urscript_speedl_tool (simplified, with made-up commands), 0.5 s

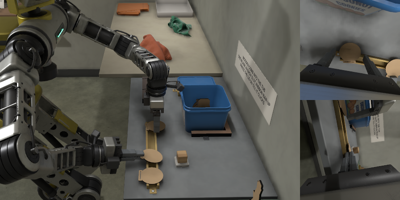R -31 684 768, 93 22 28, 21 -97 7, 1. L 24 678 942, 0 100 0, 2 0 -100, 85. Base. Camera 716, 0 53 85, 100 0 0

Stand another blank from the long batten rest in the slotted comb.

right: speedl(in_tool([0.000, 0.000, 0.000, 0.00, 0.00, 0.00]), a=5)
right: rq_move(255)
left: speedl(in_tool([0.000, 0.000, 0.017, 0.00, 0.00, 0.00]), a=5)
left: rq_move(59)
set_base([0.000, 0.000, 0.000])
